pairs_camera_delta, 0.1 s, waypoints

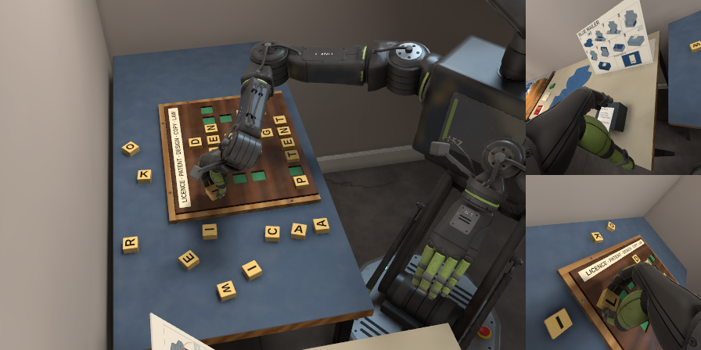R -115 32 1288, -1 71 71, -57 -59 58, 29, tips 15 26 124, 23 70 125, 6 69 125, -10 43 56, -22 42 51. L 310 159 962, -1 71 71, 67 -52 53, 96, tips 15 12 123, 21 -106 124, 4 -106 125, -13 -107 122, -28 -104 102. Base. Camera 1016, 0 -70 -71

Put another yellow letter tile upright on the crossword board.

R: position x=+6 y=-41 z=+63 rotation rx=+0.4 ry=+14.2 rz=+13.5 grip=-14 thumb thumb_x=+1 thumb_y=+15 thumb_z=-4 index index_x=-1 index_y=-9 index_z=-2 middle middle_x=+0 middle_y=-8 middle_z=-3 ring ring_x=+0 ring_y=+0 ring_z=+0 little little_x=+0 little_y=+0 little_z=+0 | L: position x=+0 y=+0 z=+1 rotation rx=+0.2 ry=+0.3 rz=-0.4 | base forward=+0 left=+0 turn_left=+0.0
